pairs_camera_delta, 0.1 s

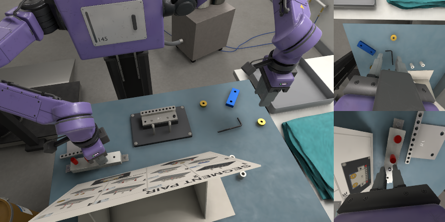R -200 138 632, 2 58 81, -53 -68 51, 20. L 290 -44 634, 2 58 81, 2 81 -58, 38. Base. Camera 1537, -2 -58 -81

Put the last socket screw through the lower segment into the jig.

R: position x=+0 y=+3 z=+4 rotation rx=-0.1 ry=+0.0 rz=+0.0 | L: position x=+0 y=+0 z=+0
